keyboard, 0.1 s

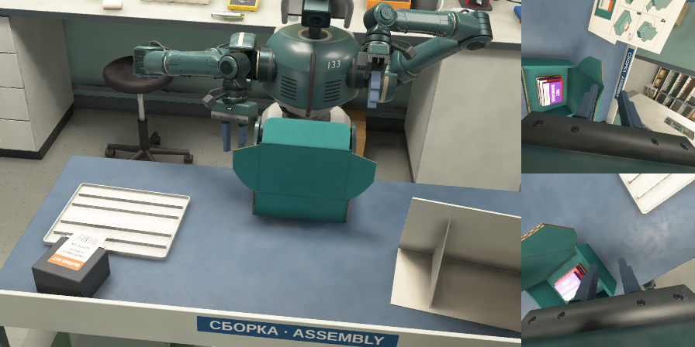R -37 865 1342, 2 96 -29, -85 16 50, 34. L 290 700 1311, -8 71 -70, -9 -71 -70, 34. Base. Camera 1013, 2 57 82, 100 -3 0

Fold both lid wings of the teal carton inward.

R> a8 r9 s10 k1 e6 l2 L> d16 f5 s4 i1
